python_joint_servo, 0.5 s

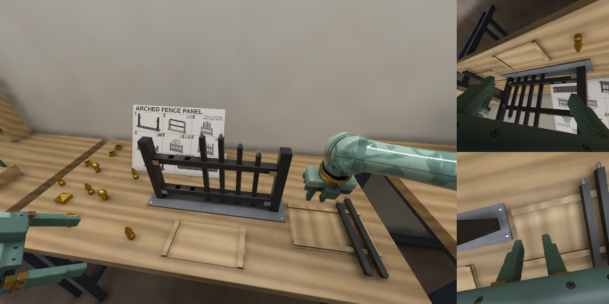R joints 92 73 -88 119 98 -95 -81, 483 -366 137, 23 -10 -97, -38 -92 0, 28. L joints 67 81 -57 129 119 -57 -12, 448 223 215, 29 -65 -70, 92 40 0, 110. Torso joints 232. Base. Head -14 36. Camera 198 -22 562, 79 -20 -58, -25 -97 0
right.servo_j([1.611, 1.277, -1.535, 2.079, 1.718, -1.663, -1.406])
right.gripper.move(0.028)
left.servo_j([1.163, 1.417, -1.002, 2.245, 2.070, -0.993, -0.218])
left.gripper.move(0.110)
torso.move(0.232)
base.move(0.000, 0.000, 0.000)
head.move(-0.250, 0.620)

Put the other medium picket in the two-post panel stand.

right.servo_j([1.544, 1.248, -1.506, 1.471, 2.090, -1.750, -1.986])
left.servo_j([1.163, 1.416, -1.002, 2.245, 2.069, -0.994, -0.216])
